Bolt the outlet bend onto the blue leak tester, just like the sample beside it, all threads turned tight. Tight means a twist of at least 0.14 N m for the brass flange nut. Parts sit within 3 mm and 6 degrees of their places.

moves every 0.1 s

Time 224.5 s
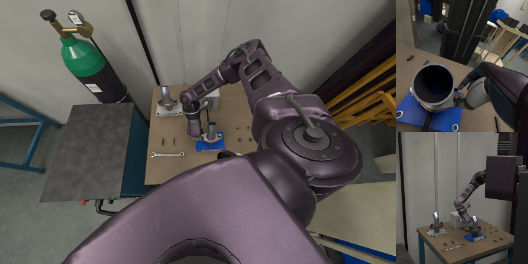C566 R507661320535594495486500401008t509523605i513552605m505536562r492534555l482533550e537573338 E468566

R492499515
R476499508t501501500
R476500493
R484500485i499494499e494499500
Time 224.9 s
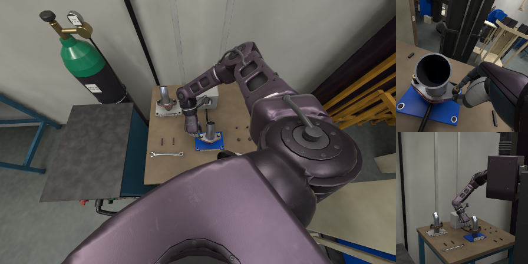C566 R501661323534594495486500401006t513526605i513555606m505536562r492534555l482533550e531574338 E468566

R508500483e510496501
R524499490e519492502
R524499504e517495501
R514500514t508505500
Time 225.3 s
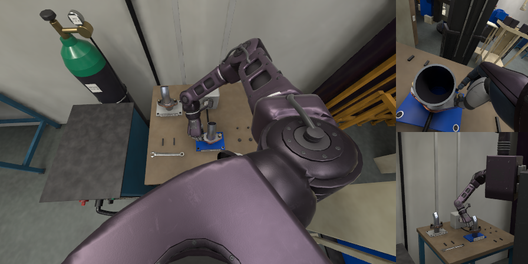C566 R506661319534594496486501401010t506521605i513552605m505536562r492534555l482533550e537572338 E468566

R491500515
R475500508t501501500
R475500493
R484499484
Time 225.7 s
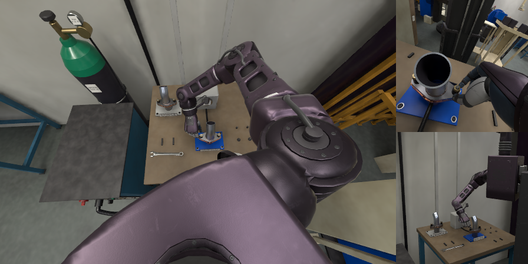C566 R502661324534594495486500401007t513527605i513557606m505536562r492534555l482533550e530574338 E468566

R508500483
R523499490e518492502
R516499500e510495501
R503500506
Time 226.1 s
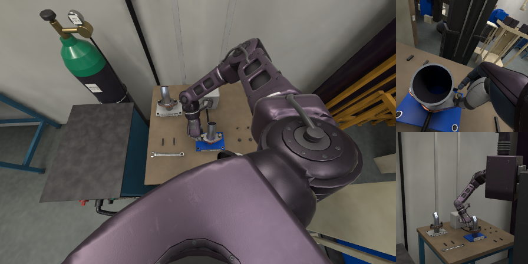C566 R506661319534594495486500401010t509522605i513552605m505536562r492534555l482533550e535573338 E468566

R494500506t506506499
Rt502503499
Rt500501500
Rt499500500
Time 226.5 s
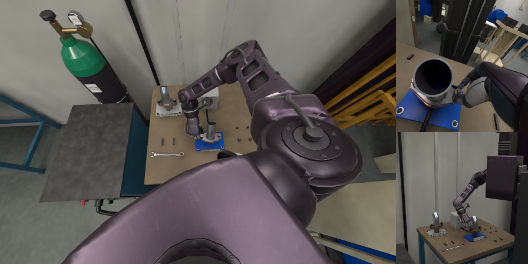C566 R504661321535594495485500401005t514527605i513552605m505536562r492534555l482533550e534573338 E468566

hold
Rt499496500i500504500
hold
hold
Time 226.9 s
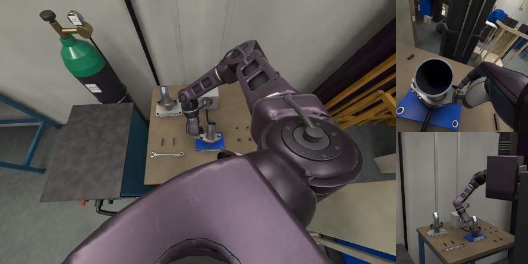C566 R504661321535594495485500401009t513524605i513555605m505536562r492534555l482533550e533573338 E468566

hold
R499497499
R498492499500499500500
R495488498500496500500
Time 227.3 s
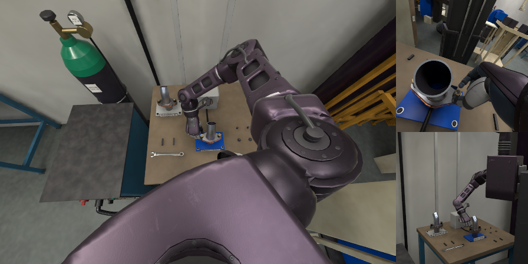C566 R504660321535594495486500401011t513523605i513556605m505536562r492534555l482533550e534573338 E468566

R491485498500493500500
R489486498500491500500
R489487498500491500500
R491490498500492500500
